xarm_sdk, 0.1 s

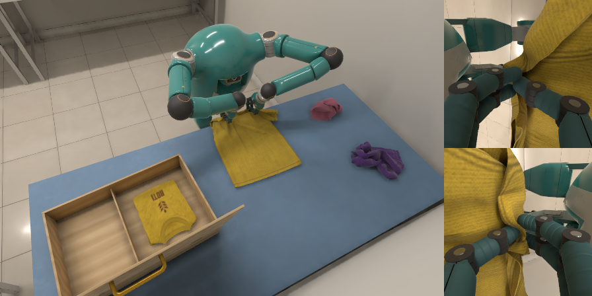R 230 -73 29, -44 0 -90, -90 -1 44, 0, tips 0 -7 143, 12 7 145, -12 8 145. L 233 84 29, -44 0 -90, 90 -1 -44, 0, tips 0 3 141, 12 -4 144, -12 -9 146. Base. Camera 1022 -520 1030, -50 28 -82, 43 90 5
right.set_servo_cartesian([230.4, -72.6, 29.3, 153.6, 0.2, -89.4])
right.set_gripper_position(0)
right.move_thumb(0.0, -6.8, 143.1)
right.move_index(11.5, 7.4, 145.0)
right.move_middle(-11.5, 8.1, 145.3)
left.set_servo_cartesian([232.7, 84.3, 28.8, -153.8, 0.2, 89.7])
left.set_gripper_position(0)
left.move_thumb(0.0, 3.2, 141.3)
left.move_index(11.5, -4.0, 144.1)
left.move_middle(-11.5, -8.7, 146.0)
base.move(0.0, 0.0, 0.0)

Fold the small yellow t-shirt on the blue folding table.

right.set_servo_cartesian([225.0, -72.5, 31.5, 151.5, 0.4, -89.4])
right.set_gripper_position(137)
right.move_thumb(0.0, -20.8, 146.1)
right.move_index(11.5, 19.4, 147.0)
right.move_middle(-11.5, 19.1, 147.3)
left.set_servo_cartesian([228.2, 84.5, 32.0, -151.8, 0.6, 89.8])
left.set_gripper_position(124)
left.move_thumb(0.0, 22.2, 146.3)
left.move_index(11.5, -16.0, 147.1)
left.move_middle(-11.5, -18.7, 147.0)
